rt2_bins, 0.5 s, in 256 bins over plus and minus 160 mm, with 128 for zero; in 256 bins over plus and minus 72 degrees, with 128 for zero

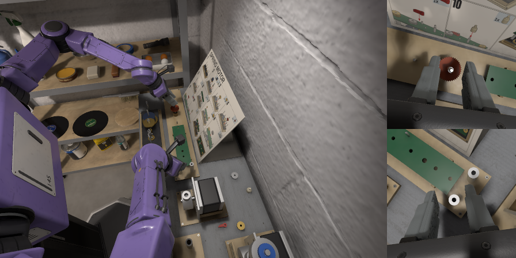R 473 -101 95, 44 23 -87, 45 -89 -1, 36. L 593 191 114, 47 -11 -88, -22 -97 0, 32. Base. Camera 374 -417 721, 29 54 -79, 87 -49 -2

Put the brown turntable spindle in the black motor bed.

0 128 128 128 128 128 128 156 128 128 115 128 128 128 169 128 128 128
